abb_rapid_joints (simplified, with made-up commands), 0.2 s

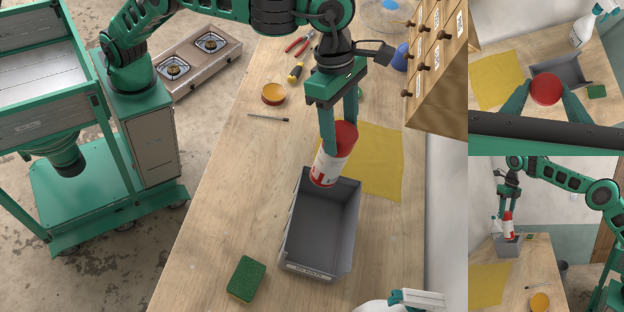R joints 72 36 -7 40 -36 78 31, 523 -797 302, 12 -37 -92, -95 -32 0, 64. Camera 113 -1061 880, 28 47 -84, 88 -46 4
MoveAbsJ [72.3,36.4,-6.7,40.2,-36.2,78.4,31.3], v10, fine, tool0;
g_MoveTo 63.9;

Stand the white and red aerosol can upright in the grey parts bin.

MoveAbsJ [73.7,37.9,-4.8,37.5,-35.1,79.4,30.2], v80, fine, tool0;
g_MoveTo 55.5;
